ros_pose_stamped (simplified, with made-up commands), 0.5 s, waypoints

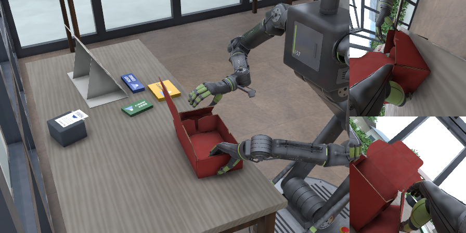R 460 -148 94, 72 1 -69, 67 22 71, 80, tips 7 -1 123, 21 94 125, 4 94 125, -13 95 122, -28 96 107. L 523 136 18, 52 -16 -84, 8 99 -14, 6, tips 10 -32 124, 20 -54 123, 3 -53 125, -12 -60 121, -28 -59 109. Base. Camera 1037 1166 975, -28 -80 -54, -93 37 -7
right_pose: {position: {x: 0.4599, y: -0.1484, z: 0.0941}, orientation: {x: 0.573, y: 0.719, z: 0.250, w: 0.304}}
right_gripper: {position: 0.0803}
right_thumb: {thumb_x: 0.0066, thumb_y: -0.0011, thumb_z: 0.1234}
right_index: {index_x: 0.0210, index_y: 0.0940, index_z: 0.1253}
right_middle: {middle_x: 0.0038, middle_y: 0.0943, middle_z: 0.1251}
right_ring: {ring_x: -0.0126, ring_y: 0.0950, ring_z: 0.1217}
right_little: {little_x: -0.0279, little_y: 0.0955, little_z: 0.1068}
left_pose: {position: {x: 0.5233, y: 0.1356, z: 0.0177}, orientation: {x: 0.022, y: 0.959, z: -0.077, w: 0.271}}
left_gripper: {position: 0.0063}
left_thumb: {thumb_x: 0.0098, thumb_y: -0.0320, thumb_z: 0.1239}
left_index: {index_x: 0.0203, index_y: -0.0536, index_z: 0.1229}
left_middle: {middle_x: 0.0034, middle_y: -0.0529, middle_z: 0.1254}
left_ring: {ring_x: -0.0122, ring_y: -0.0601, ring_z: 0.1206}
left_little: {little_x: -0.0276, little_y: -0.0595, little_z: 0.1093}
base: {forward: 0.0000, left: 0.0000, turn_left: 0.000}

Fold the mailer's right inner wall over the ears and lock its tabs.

right_pose: {position: {x: 0.4622, y: -0.1428, z: 0.0881}, orientation: {x: 0.585, y: 0.713, z: 0.260, w: 0.286}}
right_gripper: {position: 0.0769}
right_thumb: {thumb_x: 0.0380, thumb_y: 0.0024, thumb_z: 0.1238}
right_index: {index_x: 0.0208, index_y: 0.0942, index_z: 0.1255}
right_middle: {middle_x: 0.0038, middle_y: 0.0941, middle_z: 0.1250}
right_ring: {ring_x: -0.0126, ring_y: 0.0944, ring_z: 0.1217}
right_little: {little_x: -0.0279, little_y: 0.0954, little_z: 0.1063}
left_pose: {position: {x: 0.5193, y: 0.1307, z: -0.0023}, orientation: {x: 0.028, y: 0.958, z: -0.077, w: 0.274}}
left_gripper: {position: 0.0003}
left_thumb: {thumb_x: 0.0164, thumb_y: -0.0472, thumb_z: 0.1198}
left_index: {index_x: 0.0203, index_y: -0.0534, index_z: 0.1228}
left_middle: {middle_x: 0.0039, middle_y: -0.0488, middle_z: 0.1234}
left_ring: {ring_x: -0.0120, ring_y: -0.0604, ring_z: 0.1203}
left_little: {little_x: -0.0276, little_y: -0.0577, little_z: 0.1093}
base: {forward: 0.0000, left: -0.0001, turn_left: -0.001}
